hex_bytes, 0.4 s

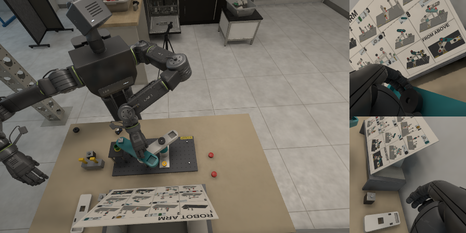R -541 610 191, 0 100 0, 74 0 -67, 68, tips 13 -1 104, 17 79 105, 3 80 105, -11 80 102, -23 78 91. L -186 693 306, 0 100 0, -41 0 91, 35, tips 13 -20 104, 20 -67 105, 5 -68 105, -8 -34 56, -18 -33 50. Base. Camera 899, -2 81 59, 100 3 0

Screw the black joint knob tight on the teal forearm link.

8008008008008008002828008008008008008008008008008008008008008008007FF7FB8047FE80082CCF981B6D87A27F38B47D78038A87CC8018017D78028007DF800800800
